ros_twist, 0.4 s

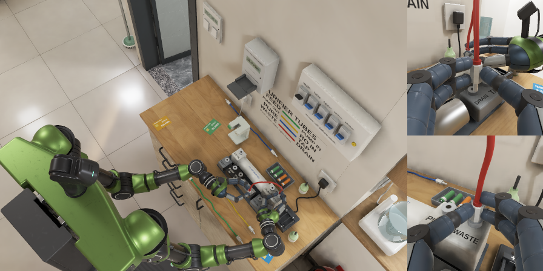R 613 -403 958, 96 22 -19, 25 -95 19, 5, tips 0 -9 142, 12 13 147, -12 12 147. L 530 -295 979, 56 -83 0, -83 -56 -2, 8, tips 0 14 145, 12 -11 146, -12 -11 146. Base. Camera -8 -566 2511, 35 34 -87, 67 -74 -1

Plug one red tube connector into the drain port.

right_twist: {linear: {x: 0.000, y: 0.000, z: 0.009}, angular: {x: 0.00, y: 0.00, z: 0.00}}
right_gripper: {position: 0.000}
right_thumb: {thumb_x: 0.000, thumb_y: -0.020, thumb_z: 0.016}
right_index: {index_x: 0.000, index_y: 0.016, index_z: 0.011}
right_middle: {middle_x: 0.000, middle_y: 0.018, middle_z: 0.011}
left_twist: {linear: {x: 0.000, y: 0.000, z: 0.000}, angular: {x: 0.00, y: 0.00, z: 0.00}}
left_gripper: {position: 0.000}
left_thumb: {thumb_x: 0.000, thumb_y: 0.000, thumb_z: 0.000}
left_index: {index_x: 0.000, index_y: 0.000, index_z: 0.000}
left_middle: {middle_x: 0.000, middle_y: 0.000, middle_z: 0.000}
cmd_vel: {linear: {x: 0.000, y: 0.000}, angular: {z: 0.000}}
